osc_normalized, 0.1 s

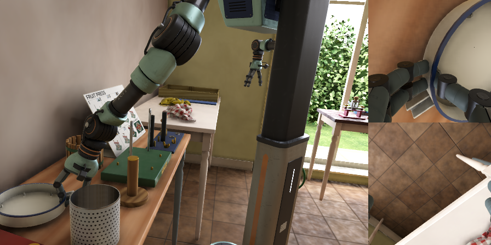R 425 -590 1067, 0 0 -100, 0 100 0, 126, tips 0 -75 146, 12 74 147, -12 74 147. L 184 655 794, 19 37 -91, 41 81 42, 0, tips 0 6 145, 12 -7 146, -12 -8 146. Base. Camera -544 894 1228, 71 -66 -25, -67 -74 7

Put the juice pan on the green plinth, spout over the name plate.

[0.000, 0.000, 0.000, 0.000, 0.000, 0.000, -1.00, 0.000, 0.000, 0.000, 0.000, 0.000, 0.000, 0.000, 0.000, 0.000, 0.011, -0.012, 0.026, 0.018, -0.013, -0.007, 1.00, 0.000, 0.000, 0.000, 0.000, 0.000, 0.000, 0.000, 0.000, 0.000, 0.000, 0.000, 0.000]
